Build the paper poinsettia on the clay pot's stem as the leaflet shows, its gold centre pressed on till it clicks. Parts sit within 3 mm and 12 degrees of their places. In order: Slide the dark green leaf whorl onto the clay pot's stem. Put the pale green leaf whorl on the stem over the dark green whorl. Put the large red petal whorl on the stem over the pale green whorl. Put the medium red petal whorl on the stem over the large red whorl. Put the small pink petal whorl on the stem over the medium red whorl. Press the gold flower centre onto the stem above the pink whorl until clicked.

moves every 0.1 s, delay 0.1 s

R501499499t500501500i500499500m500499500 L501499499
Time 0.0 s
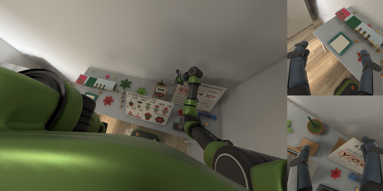C564 R574687376505589545592478533126t500425646i512574647m488574647e567645273 L344687314470571564589497545126t500575645i512426647m488426647e431654263

R498498499501502501500t500503501i500498501m500498501
R493496499503504503500t500513504i500490503m500490503
R487493500506508506500t500504500i500496500m500496500
R483491500508512509500t500502499i500497499m500497499
R481489500510514511500t500503498i500496499m500496499 L500499498
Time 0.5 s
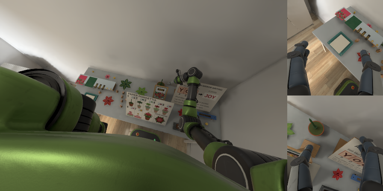C564 R571686376505587548594480527117t500433647i512567648m488567648e566647269 L344687314470571564589497545126t500575645i512426647m488426647e431654263

R480490500511516513500t500506501i500496501m500496501
R481490500512516514500t500501499i500499499m500499499
R482490501512516514500t500503499i500492499m500492499
R482490501511516515500t500508499i500492499m500492499
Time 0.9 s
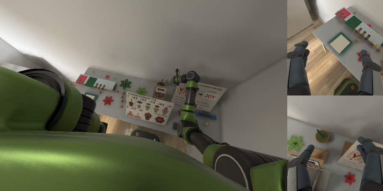C564 R565682377502582557599492508111t500436646i512564648m488564648e564650262 L344687314470571564589497545126t500575645i512426647m488426647e431654263

R482491501511516515500t500510499i500490499m500490499
R481491500511515516500t500511500i500490500m500490500
R480490500511514516500t500504500i500496500m500496500
R481490500510512514500t500513500i500490500m500490500
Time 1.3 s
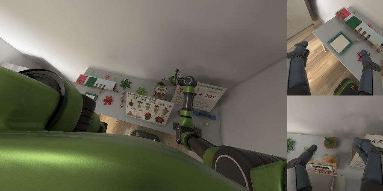C564 R558679378500575566599509491087t500447646i512551647m488551647e561653254 L344687314470571564589497545126t500575645i512426647m488426647e431654263

R483491500508510512500t500504500i500495500m500495500
R488493500506507508500t500504500i500495500m500495500
Rt500508500i500494500m500494500
R498498499t500517498i500487499m500487499
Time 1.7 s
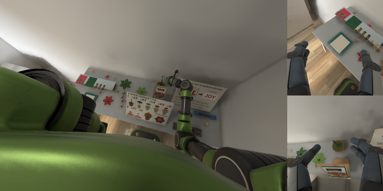C564 R553677378498569572596522481074t500454646i512545647m488545647e560654250 L344687314470571564589497545126t500575645i512426647m488426647e431654263

Rt500505500i500496500m500496500
Rt500493500i500504500m500504500
hold
hold
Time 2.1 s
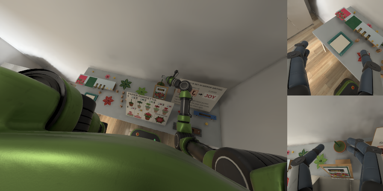C564 R553676378498568573595523481065t500459646i512541647m488541647e560654249 L344687314470571564589497545126t500575645i512426647m488426647e431654263

hold
R500499498
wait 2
R501499498
B501503502
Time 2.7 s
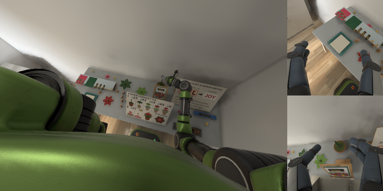C564 R552676378498568573595523481072t500455646i512544647m488544647e560654249 L344687314470571564589497545126t500575645i512426647m488426647e431654263

B504510507
B507520513
B510530519
B513539525
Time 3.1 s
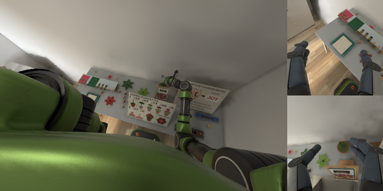C564 R552676379498568573595524481072t500455646i512544647m488544647e557654251 L343686314470571564589497545126t500575645i512426647m488426647e429654265

B516546530
B518552534
B518556536
B519559538
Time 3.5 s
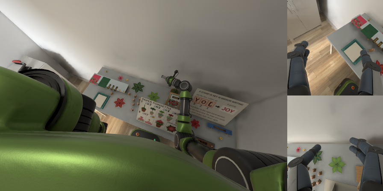C564 R552677378498569573595523481072t500455646i512544647m488544647e559654249 L344687314470571564589497545126t500575645i512426647m488426647e431654263

B519559539
B519558538
B518555536
B517550533
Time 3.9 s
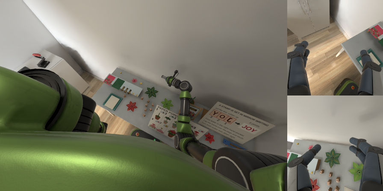C564 R553676378498569573595523481072t500455646i512544647m488544647e560654248 L344687314470571564589497545126t500575645i512426647m488426647e431654263

B514544529
B512536524
B509527518
B506517511
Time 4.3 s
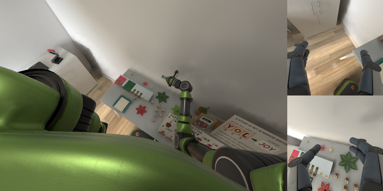C564 R554676377498569573595523481072t500455646i512544647m488544647e561654248 L345687313470571564589497545126t500575645i512426647m488426647e433654262

B503508505
hold
hold
hold
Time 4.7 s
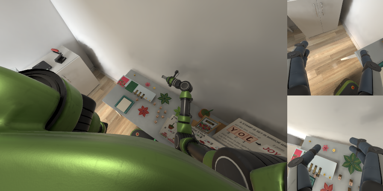C564 R553676378498568573595523481072t500455646i512544647m488544647e560654249 L345687314470571564589497545126t500575645i512426647m488426647e431654263

hold
hold
hold
hold
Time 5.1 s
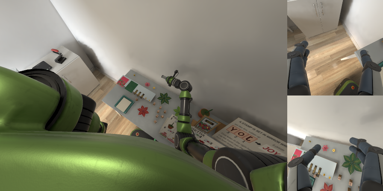C564 R553676378498568573595523481072t500455646i512544647m488544647e560654249 L344687314470571564589497545126t500575645i512426647m488426647e431654263

hold
hold
R504508494497502502500t500501500i500499500m500499500
R505518490494504503500t500507500i500495500m500495500
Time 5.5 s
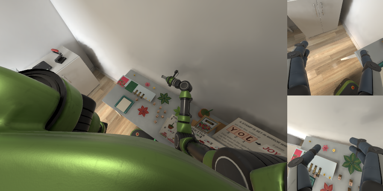C564 R553677378498569572595523480072t500455646i512544647m488544647e559654249 L344687314470571564589497545126t500575645i512426647m488426647e431654263

R507529485490507506500t500503500i500497500m500497500
R507537482486509507500t500508500i500492500m500492500
R507541481484511509500t500505500i500495500m500495500
R507542481483512509500t500508500i500492500m500492500
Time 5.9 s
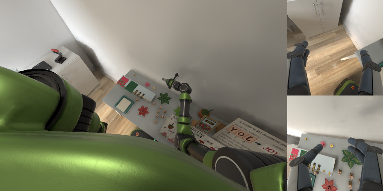C564 R555688373499578563591526469058t500462646i512537647m488537647e560654247 L344687314470571564589497545126t500575645i512426647m488426647e431654263

R506542483482514509500t500503500i500498500m500498500
R505541484482514508500t500510498i500492499m500492499
R504540486482515507500t500507500i500493500m500493500
R504540488482515506500t500502500i500498500m500498500
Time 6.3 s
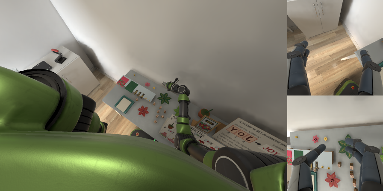C564 R556702368499589546582526450042t500471645i512530646m488530646e559654248 L344687314470571564589497545126t500575645i512426647m488426647e431654263

R503540489482515505500t500508498i500493499m500493499
R503541490482515505500t500503500i500497500m500497500
R503542491482515504500t500504500i500496500m500496500
R503543493482516503500i500496501m500496501
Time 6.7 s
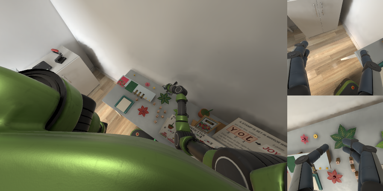C564 R557716364500596527571518432034t500475645i512526646m488526646e560653253 L344687314470571564589497545126t500575645i512426647m488426647e431654263

R503545493481516502500t500508498i500494499m500494499
R502547495481515501500t500501501i500498500m500498500
R502549496483513501500t500507499i500494499m500494499
R501550497486511500500t500497502i500501501m500501501
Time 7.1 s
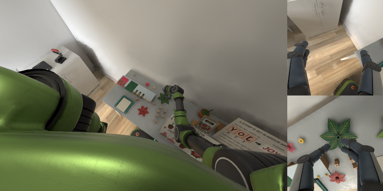C564 R558731363501600505558504419025t500479645i512521646m488521646e560650263 L344687314470571564589497545126t500575645i512426647m488426647e431654263

R501543498491508500500t500497501
R501534498
R501521498i500501500m500501500
hold
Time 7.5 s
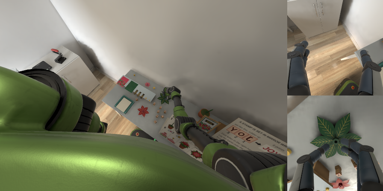C564 R558744362502600497552497415029t500477646i512522647m488522647e561646272 L344687314470571564589497545126t500575645i512426647m488426647e431654263

hold
hold
hold
hold
hold
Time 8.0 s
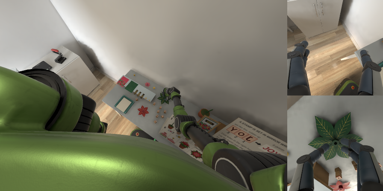C564 R558745362502600497552497415029t500477646i512522647m488522647e561646273 L344687314470571564589497545126t500575645i512426647m488426647e431654263

hold
R500499500
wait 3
R501503499
R501507498
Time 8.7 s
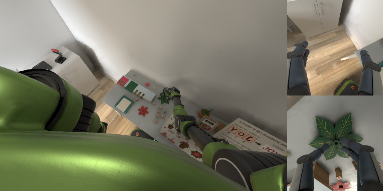C564 R558745362502600497552497415029t500477646i512522647m488522647e561645274 L344687314470571564589497545126t500575645i512426647m488426647e431654263

R501511498
R500512498t500504500i500496500m500496500
R500510499500500500500t500505500i500490500m500490500
R500507499t500505500i500495500m500495500
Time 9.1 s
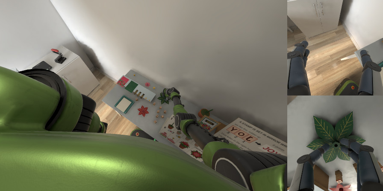C564 R558748362502600497552497415022t500480646i512519647m488519647e561644277 L344687314470571564589497545126t500575645i512426647m488426647e431654263

Rt500505500i500495500m500495500
Rt500505500i500496500m500500499
R501499498t500500499i500499500m500498500
R501495498t500502499i500497499m500496499
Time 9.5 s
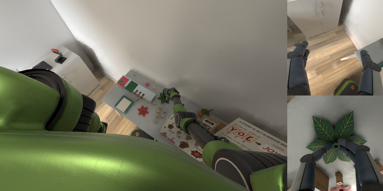C564 R558749363502600497552497415015t500485645i512515647m488517647e561643279 L344687314470571564589497545126t500575645i512426647m488426647e431654264

R501486498t500505498i500495498m500492498
R501476499t500507498i500495498
R500470498t500508497i500495498
R500467498i500495498m500493498
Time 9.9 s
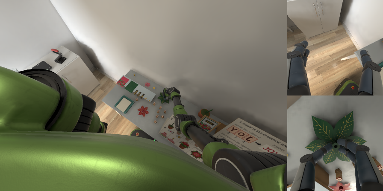C564 R558743362502600497552497415013t500485645i512514646m488515647e560646272 L344687314470571564589497545126t500575645i512426647m488426647e431654263

R500470498
R501475498i500494498
R501484499
hold
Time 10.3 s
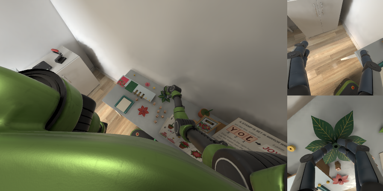C564 R558735362502600497552497415012t500485644i512513646m488515647e560648268 L344687314470571564589497545126t500575645i512426647m488426647e431654263

hold
hold
hold
R502488498
R505477497500502500500
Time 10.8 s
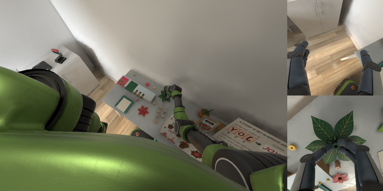C564 R558734362502600497552497415012t500485644i512513646m488515647e560649267 L344687314470571564589497545126t500575645i512426647m488426647e431654263

R515464490500505500500
R526457482499508500500
R536453474499510500500
R543454469500511500500
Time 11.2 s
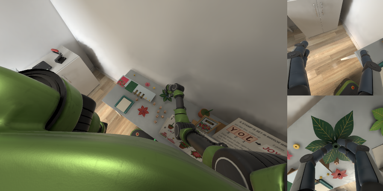C564 R563723359502600497548497412012t500485644i512513646m488515647e561651259 L344687314470571564589497545126t500575645i512426647m488426647e431654263

R547456466500512500500
R549458464499512500500
R549459462499513500500
R548459461499513500500
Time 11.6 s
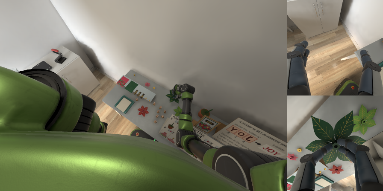C564 R578709349501600497536497407012t500485644i512513646m488515647e562654249 L344687314470571564589497545126t500575645i512426647m488426647e431654263

R548459461499513500500
R547459460499512500500
R548460460499512500500
R549462460499512500500
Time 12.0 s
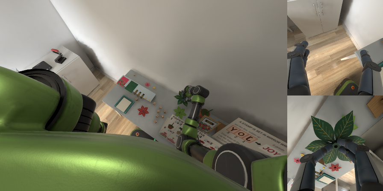C564 R593696337500600497522497403012t500485644i512513646m488515647e563655243 L344687314470571564589497545126t500575645i512426647m488426647e431654263

R552464461499511500500
R555468462498510501500
R559474466498510501500
R564481470499509500500
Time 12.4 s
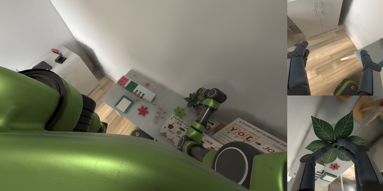C564 R610684325499600496510496401012t500485644i512513646m488515647e566655243 L344687314470571564589497545126t500575645i512426647m488426647e431654263

R567491475499508500500
R570501480499507500500
R570512486499507500500
R567520491499506500500
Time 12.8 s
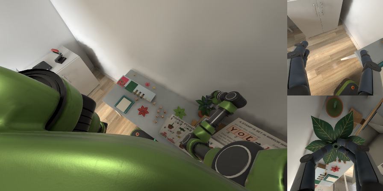C564 R631682318498600495501495400012t500485644i512513646m488515647e575653247 L344687314470571564589497545126t500575645i512426647m488426647e431654263

R559530495
R549536497500503499500
R532536498500502499500
R518531499
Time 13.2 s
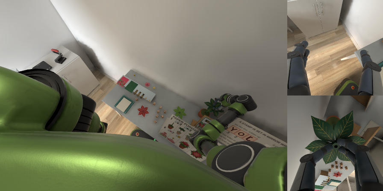C564 R650691317497600494496494400012t500485644i512513646m488515647e583650251 L344687314470571564589497545126t500575645i512426647m488426647e430654263

R507521499 L499500499
hold
Rt500506498i500495498m500493497
hold
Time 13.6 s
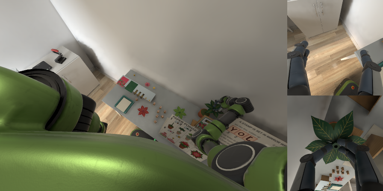C564 R653698317497600494495494400012t500485644i512513646m488515647e584649251 L344687314470571564589497545126t500575645i512426647m488426647e430654263

hold
R500501498
R500502497
R499505497
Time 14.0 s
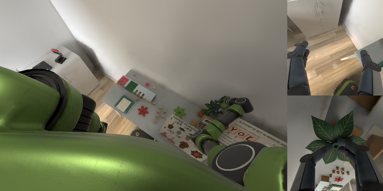C564 R653699317498600494495494400012t500485644i512513646m488514646e584650251 L344687314470571564589497545126t500575645i512426647m488426647e430654263

R499508497
R499511498
R500512499
R500510499
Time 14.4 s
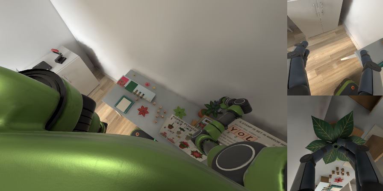C564 R653701316497600494495494400012t500485644i512513646m488514646e584650251 L344687314470571564589497545126t500575645i512426647m488426647e431654263

R500508499
hold
hold
hold
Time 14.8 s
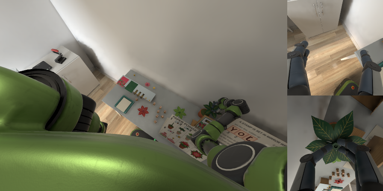C564 R653704316498600494495494400012t500485644i512513646m488514646e584650251 L344687314470571564589497545126t500575645i512426647m488426647e430654263

R500500499
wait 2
R500506499
R500514499
R500524499
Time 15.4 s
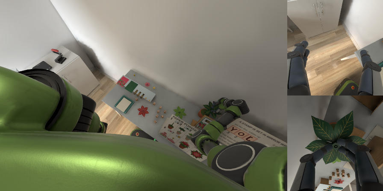C564 R653705316498600494495494400012t500485644i512513646m488514646e584650251 L344687314470571564589497545126t500575645i512426647m488426647e431654263

R500532499
R500536499
R500537499
R500531499
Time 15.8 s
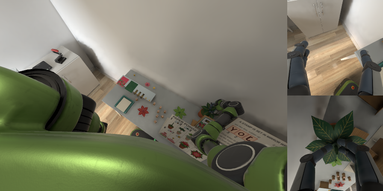C564 R653715316497600494495494400012t500485644i512513646m488514646e584649251 L344687314470571564589497545126t500575645i512426647m488426647e431654263

R500523499t500505499i500496499m500495498
R500513499t500502500i500499500m500498500
Rt500499500i500501500m500501500
Rt500498500i500502500m500502500
